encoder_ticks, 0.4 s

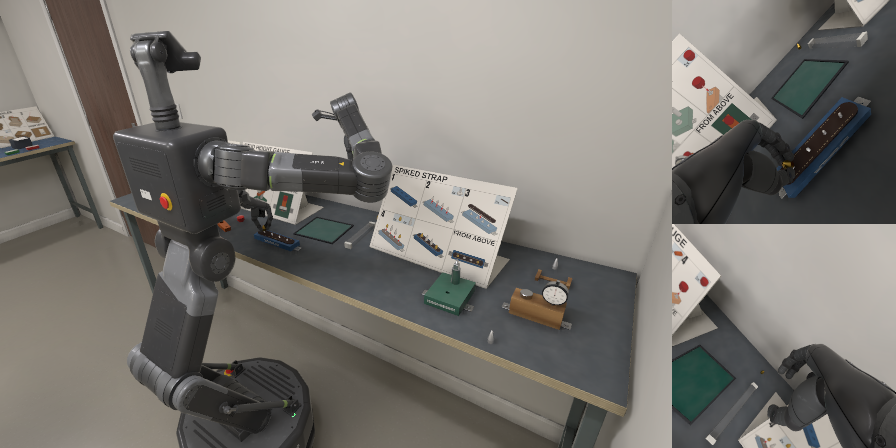R joints 73 58 -54 112 68 -82 33, 482 -249 301, 1 0 -100, 97 26 1, 47, tips 15 16 125, 24 78 125, 7 78 125, -10 41 66, -22 40 59. L joints 35 36 -77 134 7 -89 69, 299 60 49, 0 0 -100, -97 25 0, 7, tips 14 -35 124, 23 -57 125, 6 -57 125, -10 -43 56, -22 -42 51. Torso joints 390. Base. Camera -546 -960 699, 70 55 -45, 59 -80 -7
2879,2713,1433,3324,2827,1119,2424,47,15,16,125,24,78,125,7,78,125,-10,41,66,-22,40,59,2445,2457,1168,3567,2133,1032,2833,7,14,-35,124,23,-57,125,6,-57,125,-10,-43,56,-22,-42,51,390,0,0,2048

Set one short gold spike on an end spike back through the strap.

2879,2713,1433,3324,2827,1119,2424,47,15,16,125,24,78,125,7,78,125,-10,41,66,-21,40,59,2441,2458,1165,3563,2128,1036,2834,0,14,-43,122,23,-53,124,6,-53,123,-10,-43,57,-22,-42,51,390,0,0,2048
